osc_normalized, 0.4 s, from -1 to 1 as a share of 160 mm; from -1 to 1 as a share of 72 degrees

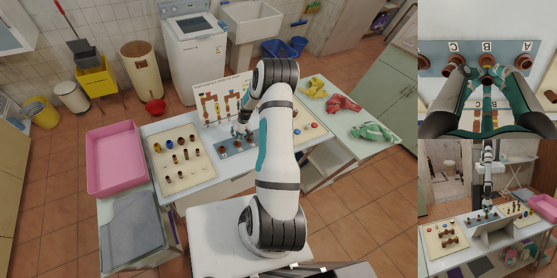R 591 -134 99, 0 0 -100, 69 73 0, 19, tips 0 -17 147, 16 -5 147, 10 14 147, -11 14 147, -17 -5 146. Base. Camera 14 171 978, 56 -12 -82, -20 -98 0

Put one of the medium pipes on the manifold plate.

[0.001, -0.005, -0.055, 0.000, 0.000, 0.000, 0.95, 0.000, 0.000, 0.000, 0.000, 0.000, 0.000, 0.000, 0.000, 0.000, 0.000, 0.000, 0.000, 0.000, 0.000, 0.000, 0.000, 0.000, 0.000]
